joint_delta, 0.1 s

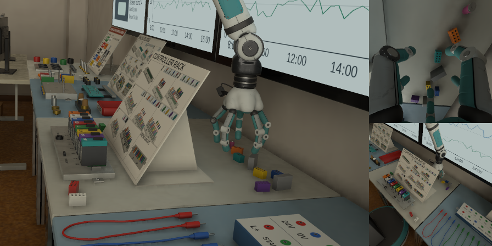R joints 16 88 60 3 29 21, 648 -159 845, 4 2 -100, 77 -64 2, 106, tips 0 -61 147, 58 -19 147, 35 49 146, -36 49 146, -58 -19 147. Torso joints 983. Base. Camera 124 -1185 1160, 32 92 -24, 95 -31 9

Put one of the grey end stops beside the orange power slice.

R504514484520503484501t500500500i500500500m500500500r500500500l499500500 B500500500
